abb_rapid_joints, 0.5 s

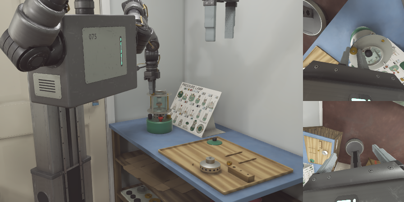R joints 140 -1 -129 69 -77 60 149, 555 -103 606, 0 0 -100, 0 -100 0, 110. L joints 55 133 -127 86 -25 27 58, -152 740 249, 1 0 -100, -11 99 0, 23. Torso joints 891. Base. Camera 832 -853 639, -51 83 -23, 85 52 -2
T_ROB_R: MoveAbsJ [139.9,-1.0,-129.1,68.8,-77.1,59.9,148.5], vmax, fine, tool0;
T_ROB_R: g_MoveTo 110.0;
T_ROB_L: MoveAbsJ [54.7,132.8,-127.4,86.1,-25.4,27.2,57.8], vmax, fine, tool0;
T_ROB_L: g_MoveTo 22.5;
Set_torso [891.1];
Set_base [0.0,0.0,0.0];

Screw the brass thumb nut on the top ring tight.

T_ROB_R: MoveAbsJ [139.9,-1.1,-129.2,68.7,-77.1,59.9,148.5], vmax, fine, tool0;
T_ROB_L: MoveAbsJ [44.5,127.5,-134.4,87.4,-6.5,28.5,3.0], vmax, fine, tool0;
T_ROB_L: g_MoveTo 18.7;
